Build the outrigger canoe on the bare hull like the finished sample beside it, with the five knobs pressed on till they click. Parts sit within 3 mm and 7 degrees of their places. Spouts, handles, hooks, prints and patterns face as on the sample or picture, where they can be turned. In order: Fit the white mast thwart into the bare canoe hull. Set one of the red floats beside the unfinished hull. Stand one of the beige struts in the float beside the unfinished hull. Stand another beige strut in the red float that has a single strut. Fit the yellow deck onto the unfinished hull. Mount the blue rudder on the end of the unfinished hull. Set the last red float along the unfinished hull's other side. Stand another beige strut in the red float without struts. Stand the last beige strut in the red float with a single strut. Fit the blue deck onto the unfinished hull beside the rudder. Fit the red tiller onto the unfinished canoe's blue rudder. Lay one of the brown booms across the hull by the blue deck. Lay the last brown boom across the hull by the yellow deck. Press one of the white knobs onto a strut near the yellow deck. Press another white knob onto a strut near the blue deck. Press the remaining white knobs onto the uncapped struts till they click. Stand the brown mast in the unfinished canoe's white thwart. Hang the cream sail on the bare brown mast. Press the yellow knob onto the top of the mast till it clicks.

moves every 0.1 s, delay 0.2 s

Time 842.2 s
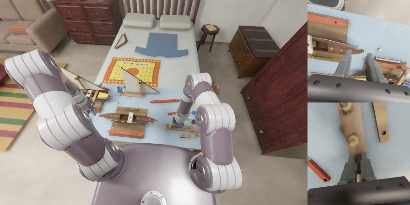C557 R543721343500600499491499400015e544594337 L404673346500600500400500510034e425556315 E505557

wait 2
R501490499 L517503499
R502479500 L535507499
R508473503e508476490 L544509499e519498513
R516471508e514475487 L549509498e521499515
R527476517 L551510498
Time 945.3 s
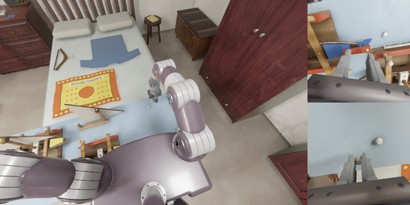C560 R499715383501600500405501468017e511598351 L361691260500600501400500502036e380566257 E482560

R465490464 L463522491500491501500
R465490464 L473533494500491501500
R465490465 L484540497500492501500
R468491467 L493539499500492501500
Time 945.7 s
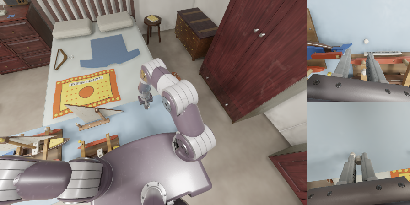C560 R482711365501600500405501468017e497589340 L341698254500600500401500487036e372581252 E482560

R473492471 L498534499500491501500
R480494478 L500527499500491501500
R486496485 L501519500500492501500
R493497492 L501509500500495501500
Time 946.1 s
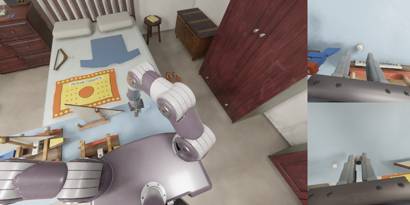C560 R469707352501600500405501467017e488586331 L338715253500600500403500474036e369596252 E482560

R498499497
hold
hold
L501506500
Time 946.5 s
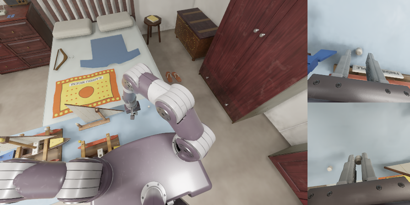C560 R466706349501600500405501468017e487586330 L338719253500600500405500468036e368598252 E482560

L500513500499500500500
L500515500
L501512499
L502508499
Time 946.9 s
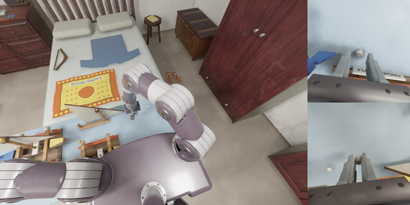C560 R466706349501600500405500468017e487586330 L338722253500600500405500468036e368601252 E482560

L501503499
L501500500
hold
L501499499500500500464
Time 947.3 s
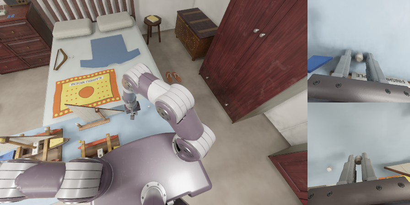C560 R466706349501600500405501468017e487586330 L338726253500600499405500468036e368605253 E482560

L501499499
hold
hold
hold
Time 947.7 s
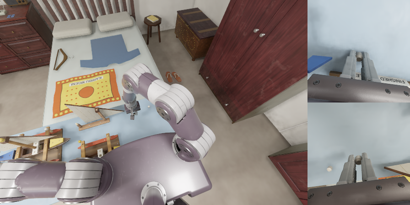C560 R466706349501600500405501468017e487586330 L338726253500600499405500468017e368606252 E482560

hold
R492496491 L501487500
R482494481 L501474500
R475492473 L501462499
R470490469 L501454499
R468490468 L503449501
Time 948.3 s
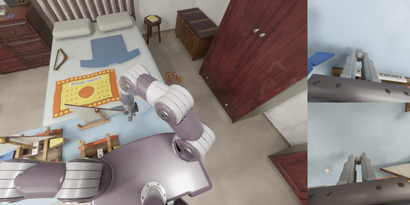C560 R462705345501600500405501468017e484585326 L338721253499600499405499468017e368600252 E482560

R468490467 L506448504
R468490467 L513452511
R467491467 L521459519
R467492467 L530473528
